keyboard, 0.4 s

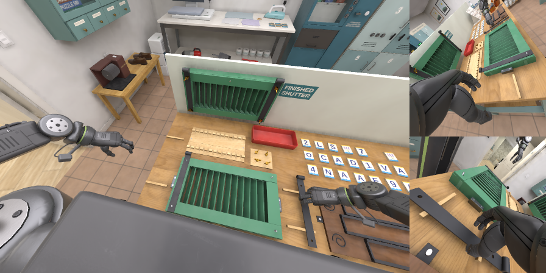R 450 647 106, -1 100 1, -98 -2 20, 40, tips 13 13 104, 20 65 105, 5 65 105, -8 34 55, -18 33 49. L -329 478 260, 0 100 0, -95 0 -31, 53, tips 13 -6 104, 20 -72 105, 6 -72 105, -8 -34 55, -18 -33 50. Base. Camera 690, 0 82 58, 100 0 0

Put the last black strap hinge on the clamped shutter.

R> a1 f18 s1
